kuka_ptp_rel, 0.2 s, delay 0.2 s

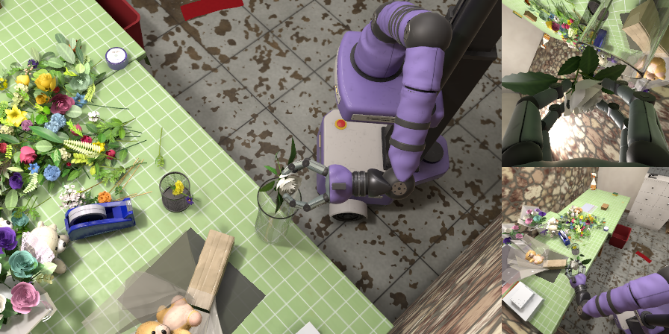R joints -88 38 -1 98 -84 78 15, 336 513 280, 98 1 -21, -11 87 -49, 43, tips 19 -28 146, 18 32 146, -18 25 145, -18 -31 146. Torso joints 429. Camera 466 1079 1541, -3 -43 -90, -100 -5 6

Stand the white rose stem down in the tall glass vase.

PTP_REL {A1 0.17, A2 -0.32, A3 0.10, A4 0.42, A5 -0.24, A6 -0.62, A7 0.23}
GRIP(28.8)
